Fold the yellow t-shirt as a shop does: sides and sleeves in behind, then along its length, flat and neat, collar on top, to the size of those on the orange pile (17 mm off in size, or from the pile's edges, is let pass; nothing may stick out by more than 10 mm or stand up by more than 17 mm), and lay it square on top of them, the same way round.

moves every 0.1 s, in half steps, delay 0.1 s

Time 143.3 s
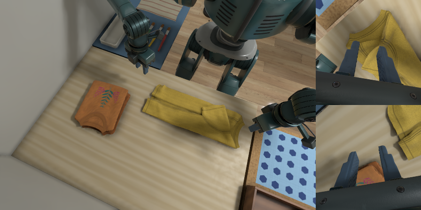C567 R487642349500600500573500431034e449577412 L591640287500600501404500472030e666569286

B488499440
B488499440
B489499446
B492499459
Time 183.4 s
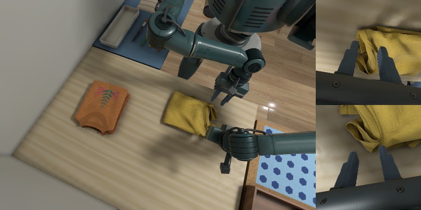C567 R568656318480595476408490537034e505591348 L558656283499595531408487536032e631587273

R462466516498500494504 L460468508496500493505
R454470520498500494500 L454470510496500493500
R451474520498500494500 L449474511496500493503
R451482520498500494500 L451480510496500493500
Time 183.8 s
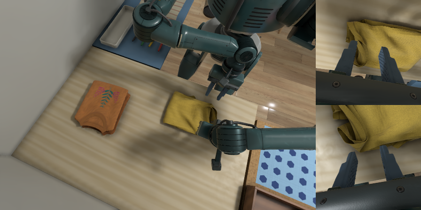C567 R560648322486595474407496537038e494588352 L550648285506596529407494537037e620583273

R454488520499500496500 L455484509496500493500
R456494519500500497500 L460490508499500496500
R457498517502500499503 L462494508
R457500517500500500500 L464496509
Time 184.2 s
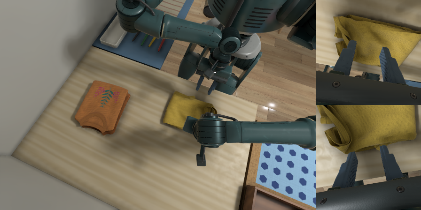C567 R549645326489596473407500537038e483586360 L540645287511596527407500537040e608581274

R457500517 L464496509500500500503
R457500517 L465496508
R456500519 L465496508
R456500519 L465496508
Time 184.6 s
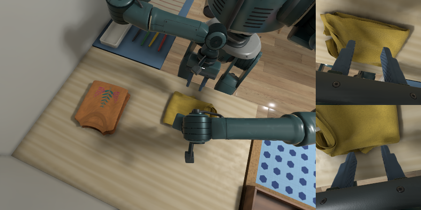C567 R540645329489595472407500537041e475586368 L532644289511596527407500537043e601582276

R456500519 L465498508
R456500519 L465498505
R454500520500500500503 L467498507
R454500520e468488552 L467498507
